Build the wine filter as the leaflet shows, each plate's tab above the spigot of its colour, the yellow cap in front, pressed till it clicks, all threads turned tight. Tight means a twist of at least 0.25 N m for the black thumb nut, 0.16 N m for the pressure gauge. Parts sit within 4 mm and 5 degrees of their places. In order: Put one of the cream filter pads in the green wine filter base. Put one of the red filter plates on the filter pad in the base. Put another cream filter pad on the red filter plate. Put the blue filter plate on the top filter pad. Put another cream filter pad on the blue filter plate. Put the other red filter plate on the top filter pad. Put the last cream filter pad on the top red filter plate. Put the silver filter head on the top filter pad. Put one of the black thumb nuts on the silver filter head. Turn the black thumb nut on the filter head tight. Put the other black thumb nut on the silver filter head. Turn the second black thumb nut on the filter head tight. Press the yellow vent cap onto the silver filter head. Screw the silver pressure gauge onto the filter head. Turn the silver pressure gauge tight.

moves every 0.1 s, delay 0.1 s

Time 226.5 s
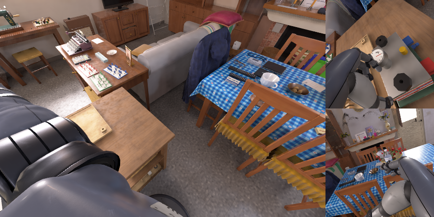C551 R644554240482548586593478531096t515488623i521606624m504606625r487607622l472604602e597605161 L357646279500600500426500432039t515493624i516422626m506456574r490460566l479460559e386557308 E535551

L505501516i498489499
L511500511i499489499
L515500505
L518500498i501494500
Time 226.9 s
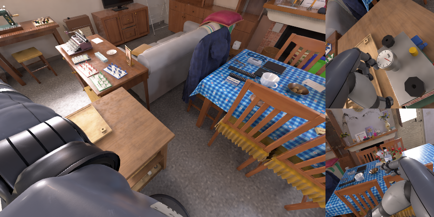C551 R644554240483548586593478531096t515488623i521606624m504606625r487607622l472604602e597605161 L360646284500600500427500432045t515493624i512411625m506456574r490460566l479460559e386552309 E535551

L519500491
L520500488i503501501
L520501498i504506501
L518502510i505510502e505486507
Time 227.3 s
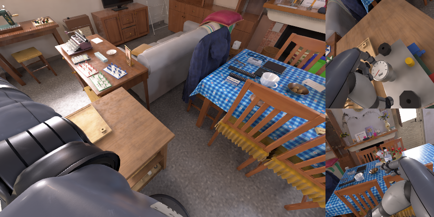C551 R644554240482548586593478531096t515488623i521606624m504606625r487607622l472604602e597605161 L367646282500600500427500432048t515494624i514406625m506456574r490460566l479460559e387548310 E535551

L511502511i503508501
L504500505i500504500
Li499501500
hold
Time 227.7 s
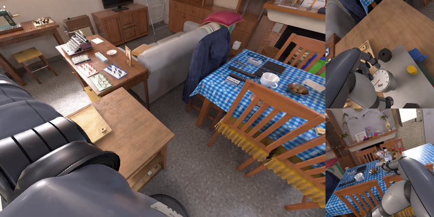C551 R644554240482548586593478531096t515488623i521606624m504606625r487607622l472604602e597605161 L370647285500600500427500432044t515494624i516413625m506456574r490460566l479460559e388546311 E535551

L499500498
L495499489
L492497480
L495498477
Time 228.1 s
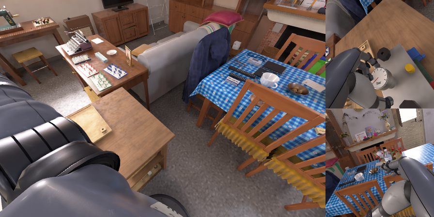C551 R644554240482548586593478531096t515488623i521606624m504606625r487607622l472604602e596605161 L368647281500600500427500432046t515494624i515409625m506456574r490460566l479460559e387549311 E535551

L499499478i500504500
L497499480i500509501
L491500483i499510501
L485500490i499510500
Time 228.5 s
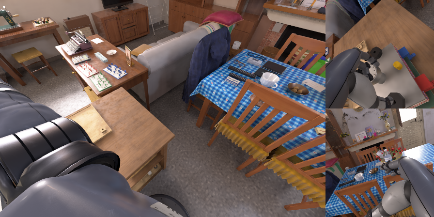C551 R644554240482548586593478531096t515488623i521606624m504606625r487607622l472604602e596605161 L367646273500600500427500432045t515494624i516410625m506456574r490460566l479460559e385554308 E535551

L482501498i499508500
L480501506
L479501511i498501500
L479501510i498497500
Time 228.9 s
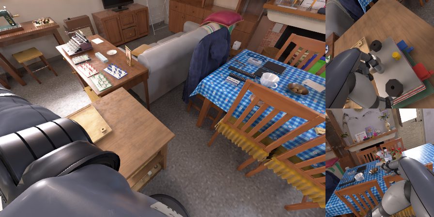C551 R644554240482548586593478531096t515488623i521606624m504606625r487607622l472604602e597605161 L360646274500600500426500433040t515494624i516420625m506456574r490460566l479460559e385558307 E535551

L480501508i498494500
L489500520i499495500
L501500534i500496500
L520499534i501498500
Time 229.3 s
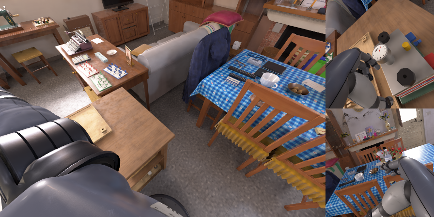C551 R644554240482548586593478531096t515488623i521606624m504606625r487607622l472604602e597605161 L355647282500600500427500432043t515493624i514414625m506456574r490460566l479460559e386556308 E535551

L534499523
L537500507
L532502494
L518502491
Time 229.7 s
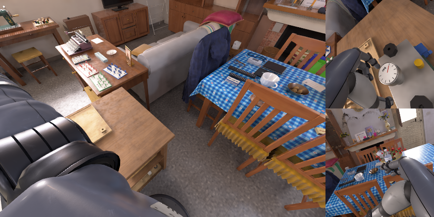C551 R644554240482548586593478531096t515488623i521606624m504606625r487607622l472604602e596605161 L369647287500600500427500432044t515494624i515413625m506456574r490460566l479460559e388546312 E535551

L506501496
hold
hold
Lt500495500i500504500
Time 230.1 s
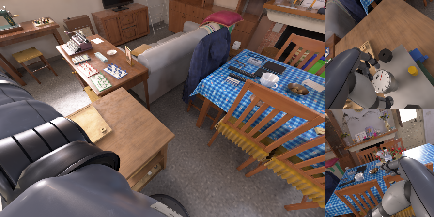C551 R644554240482548586593478531096t515488623i521606624m504606625r487607622l472604602e597605161 L371647286500600500427500432044t515494624i515413625m506456574r490460566l479460559e388545312 E535551

Lt500494500i500505500
hold
Lt500496500i500505500
Lt500496500i500505500
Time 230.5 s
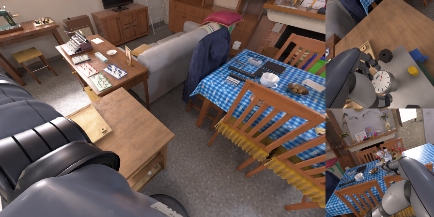C551 R644554240482548586593478531096t515488623i521606624m504606625r487607622l472604602e597605161 L370647286500600500427500432035t515488624i515418625m506456574r490460566l479460559e388546312 E535551

Li500505500
Lt501497500i500505500
Lt501496500i500505500
Lt500496500i500505500
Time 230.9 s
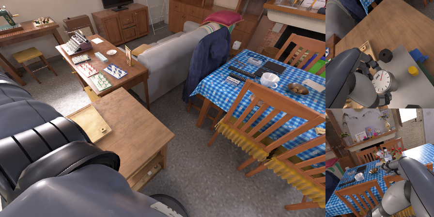C551 R644554240482548586593478531096t515488623i521606624m504606625r487607622l472604602e597605161 L370647286500600500427500432029t515485624i515424626m506456574r490460566l479460559e388546312 E535551

Lt500500501i500501500
Lt501493500i501508499m500500499r500500499
Lt501485498i501515497m500500497r500500497l500500497
Lt502480496i502520495l501500497
L499500499500503500500m500500497r500500497
L499500498500508500500t502479496i503521495m500500497r500500497l501499498
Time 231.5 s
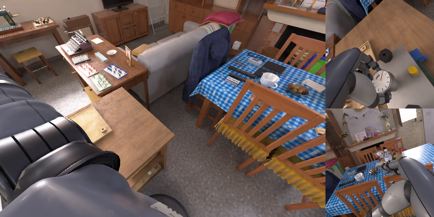C551 R644554240482548586593478531096t515488623i521606624m504606625r487607622l472604602e597605161 L370647286500600500426500432026t515483625i515426625m506456571r490460563l479460557e388546312 E535551

L499500498500517500500m500500497l500500498
L499500498500526500500t501480496m500500497r500500497l500500498
L500500498500531500500i502521495m500500497r500500497l500500498
L500500498500532500500
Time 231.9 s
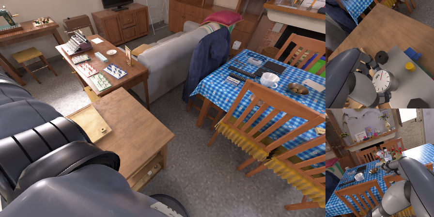C551 R644554240482548586593478531096t515488623i521606624m504606625r487607622l472604602e597605161 L370647285500600500410500456026t515482624i516426625m506456567r490460560l479460554e388544312 E535551

L499500499500531500500m500500497r500499498l500499498
L499499499500531500500
L499499499499531500500
L499500499499531500500m500499498r499499499l500499499
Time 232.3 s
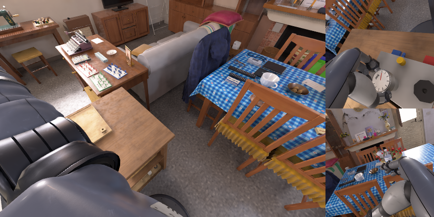C551 R644554240482548586593478531096t515488623i521606624m504606625r487607622l472604602e597605161 L370647285500600501400500500026t517482624i514426625m506456564r491459558l479459552e390540313 E535551

L499500498500532500500
L499499498500532500500t496481496l500499499
L499499499500532500500r500499499
L499500499500530500500
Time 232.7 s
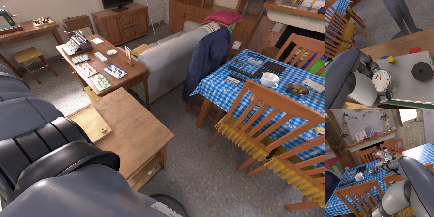C551 R644554240482548586593478531096t515488623i521606624m504606625r487607622l472604602e596605161 L370647285500600500410500544026t520481625i514426625m506455562r490459557l478458551e392535315 E535551

L499500501500519500500t493481496i504522495r500498499
hold
Lt490482496
hold
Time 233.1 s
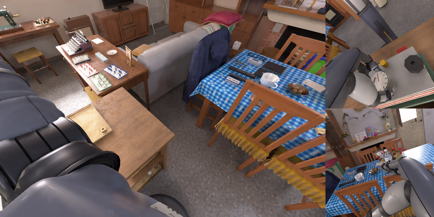C551 R644554240482548586593478531096t515488623i521606624m504606625r487607622l472604602e597605161 L370647285500600500422500563024t521480625i515426625m506455562r490457556l478458551e393534316 E535551

L500500501500500500500
Lt490483495i504522494
hold
hold
Lt494485497i502518496
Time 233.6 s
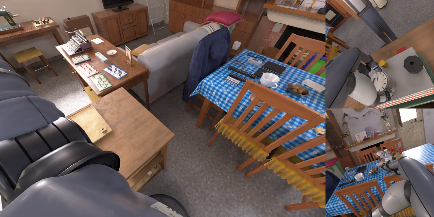C551 R644554240482548586593478531096t515488623i521606624m504606625r487607622l472604602e597605161 L370647284500600499422501562024t519481624i516427625m506455562r490457556l478458551e393534316 E535551

L502500503t496494499i500507499
L502499505501501500500t500501500i500499500
Lt500502500i500498500
L502500504t499503500i500497500
Lt500504500i500497500
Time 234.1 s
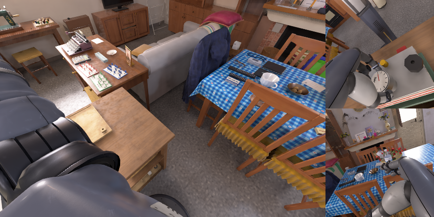C551 R644554240482548586593478531096t515488623i521606624m504606625r487607622l472604602e597605161 L370647285500600500423500563029t519483624i516423626m506455562r490457556l478458551e393534316 E535551

R500500501 Lt498508500i499492500m500501504r500502504l501502502
Lt497507500i499492500m500501506r500501503l500501503
L500500499i500495500m500500507r500502507l501502506
Lt498502500i500499500m500500506l500501504
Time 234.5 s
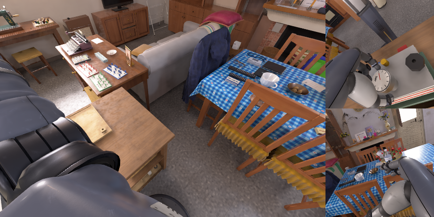C551 R644554240482548586593478531096t515488623i521606624m504606625r487607622l472604602e597605161 L370647285500600500422500563040t517490624i515415626m506456568r490459560l478459554e393534316 E535551

Lm500500506r500500504
Lt499500500r500500502l500500502
L500499500r500500502
L500493500
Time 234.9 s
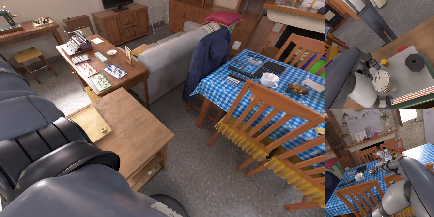C551 R644554240482548586593478531096t515488623i521606624m504606625r487607622l472604602e597605161 L370647285500600500422500563040t515491624i515415626m506456574r490459564l478460558e393534316 E535551

L501485500500500501500r500500502l500500501
L507475498500499503500
L515467495501497505500
L525467492502496507500l501501501
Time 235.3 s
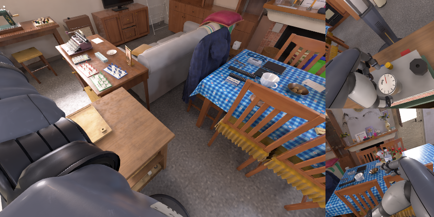C551 R644554240483548586593478531096t515488623i521606624m504606625r487607622l472604602e597605161 L373638284496600501421497562040t515491624i515416626m506456574r490459566l478460559e398524317 E535551

R501500499 L534471490503495508500
L538476489503495508500
R500500499 L537480489503495508500
L529486491502495507500
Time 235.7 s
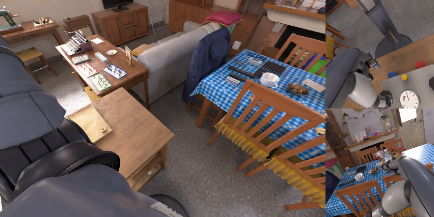C551 R644554240483548586593478531096t515488623i521606624m504606625r487607622l472604602e597605161 L387627280483599505418484555040t515491624i515416626m506456574r490459566l479461560e408507316 E535551

L520491494501496506500
L510496498
L503499500
hold
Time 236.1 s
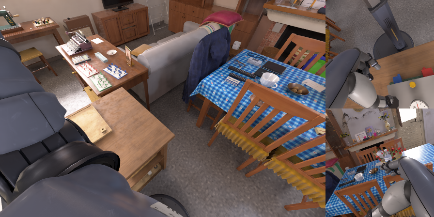C551 R644554240482548586593478531096t515488623i521606624m504606625r487607622l472604602e596605161 L393624279478597505418478552040t515491624i515416626m506456574r490459566l479461560e411502315 E535551

L499500500
R500500501
hold
L500500499
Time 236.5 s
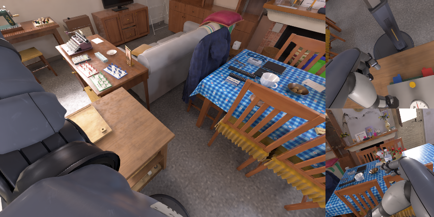C551 R644554240482548586593478531096t515488623i521606624m504606625r487607622l472604602e597605161 L393624279478597505418479552040t515491624i515416626m506456574r490459566l479461560e411502315 E535551

hold
L500500500
hold
hold
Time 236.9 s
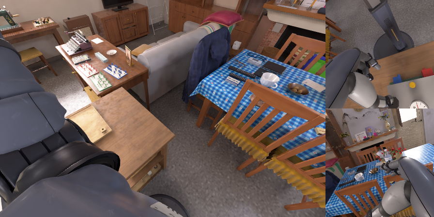C551 R644554240482548586593478531096t515488623i521606624m504606625r487607622l472604602e597605161 L393624279478597505417479552040t515491624i515416626m506456574r490459566l479461560e411502315 E535551

hold
hold
hold
hold
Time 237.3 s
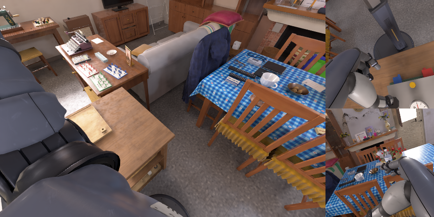C551 R644554240482548586593478531096t515488623i521606624m504606625r487607622l472604602e597605161 L393624279478597505417479552040t515491624i515416626m506456574r490459566l479461560e411502315 E535551

done
